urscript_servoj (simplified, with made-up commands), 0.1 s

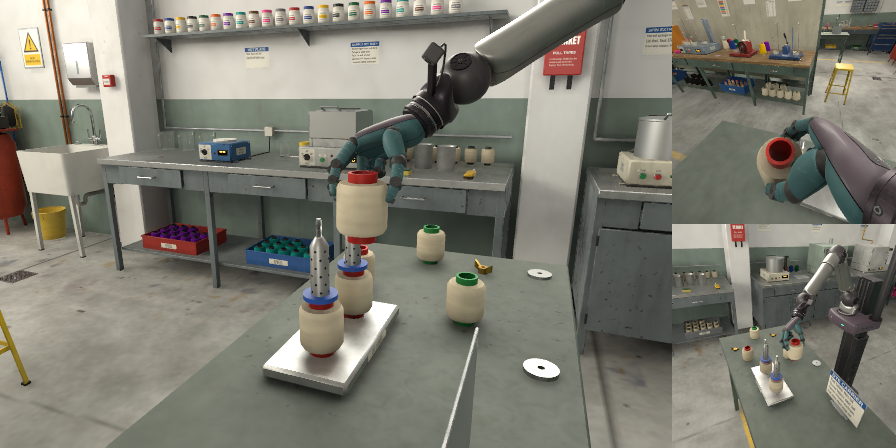R joints -6 35 18 88 38 14 -5, 637 301 314, -2 61 -79, 100 3 -1, 65, tips 15 7 124, 24 88 125, 6 87 125, -10 42 56, -22 42 51. Torso joints 810. Base. Camera 399 922 456, 40 -88 -28, -91 -41 -1
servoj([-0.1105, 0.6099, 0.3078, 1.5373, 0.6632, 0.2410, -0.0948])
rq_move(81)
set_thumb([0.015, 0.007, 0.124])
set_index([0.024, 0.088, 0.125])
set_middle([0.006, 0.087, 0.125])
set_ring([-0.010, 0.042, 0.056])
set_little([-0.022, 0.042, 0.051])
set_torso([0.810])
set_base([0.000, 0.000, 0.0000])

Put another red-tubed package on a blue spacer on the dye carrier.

servoj([-0.1090, 0.6959, 0.2428, 1.2752, 0.5936, 0.4756, -0.0813])
rq_move(121)
set_thumb([0.016, 0.030, 0.122])
set_index([0.023, 0.076, 0.125])
set_middle([0.006, 0.076, 0.124])
set_ring([-0.010, 0.042, 0.057])
